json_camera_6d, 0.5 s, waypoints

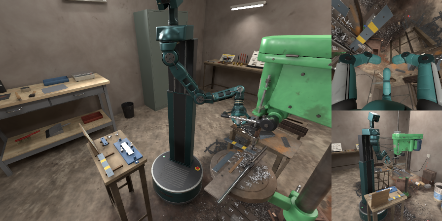R 525 103 1055, 26 87 41, 49 -48 72, 29, tips 0 -23 136, 19 11 136, -20 11 136. Base. Camera 1503, -4 -88 -47
{"arm": {"position": [0.525, 0.103, 1.055], "rotation": [-0.831, -0.009, 0.556, 0.490, -0.485, 0.725], "gripper": 0.029, "thumb": [0.000, -0.023, 0.136], "index": [0.019, 0.011, 0.136], "middle": [-0.020, 0.011, 0.136]}, "base": [0.000, 0.000, 0.000]}

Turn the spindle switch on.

{"arm": {"position": [0.646, -0.021, 1.021], "rotation": [-0.407, 0.194, 0.892, 0.625, -0.653, 0.427], "gripper": 0.027, "thumb": [0.000, -0.022, 0.136], "index": [0.019, 0.011, 0.136], "middle": [-0.019, 0.011, 0.136]}, "base": [0.000, 0.000, 0.000]}
